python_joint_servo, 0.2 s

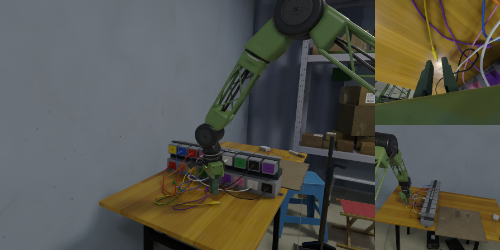R joints 3 46 104 -9 35 138, 844 -56 43, -7 -8 -99, 72 -69 1, 20. Torso joints 574. Base. Camera 457 751 472, 53 -83 -18, -84 -54 1
arm.servo_j([0.045, 0.795, 1.807, -0.154, 0.613, 2.417])
arm.gripper.move(0.020)
torso.move(0.574)
base.move(0.000, 0.000, 0.000)

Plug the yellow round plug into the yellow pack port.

arm.servo_j([0.045, 0.807, 1.820, -0.139, 0.587, 2.427])
